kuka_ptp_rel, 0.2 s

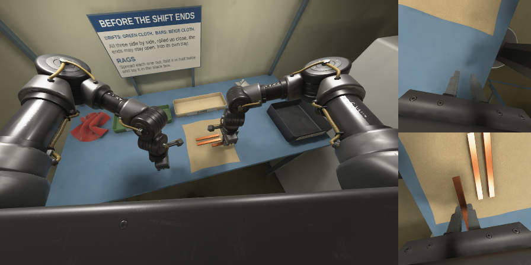R joints 85 21 -113 107 -67 -12 74, 449 -156 51, 1 0 -100, 98 19 1, 13. L joints 88 14 -118 130 -68 -19 123, 340 138 73, 0 0 -100, -98 -19 0, 25. Torso joints 837. Base. Head -3 57. Camera 121 -3 670, 54 -3 -84, -5 -100 0

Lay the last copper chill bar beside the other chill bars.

R: PTP_REL {A1 -0.76, A2 -3.13, A3 0.61, A4 -2.40, A5 -0.41, A6 0.30, A7 0.98}
R: GRIP(6.8)
L: PTP_REL {A1 -0.01, A2 0.08, A3 0.00, A4 -0.05, A5 0.04, A6 0.01, A7 -0.14}
